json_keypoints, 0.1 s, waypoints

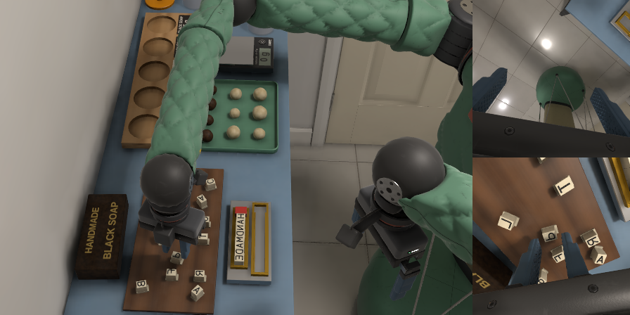R 851 -6 57, 0 0 -100, -75 66 0, 28. L 595 242 250, 0 0 -100, 0 -100 0, 110. Camera 974 611 1038, -24 -61 -76, -93 36 1
{"right": {"points": [851.3, -6.0, 177.1, 868.8, -21.9, 57.1, 832.9, 9.7, 57.2]}, "left": {"points": [595.2, 241.9, 370.1, 595.0, 176.9, 250.1, 594.9, 306.9, 250.1]}}

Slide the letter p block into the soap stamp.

{"right": {"points": [854.0, -5.1, 170.9, 872.6, -20.4, 51.0, 835.2, 9.5, 50.9]}, "left": {"points": [594.7, 241.4, 370.4, 594.6, 176.6, 250.3, 594.5, 306.6, 250.5]}}
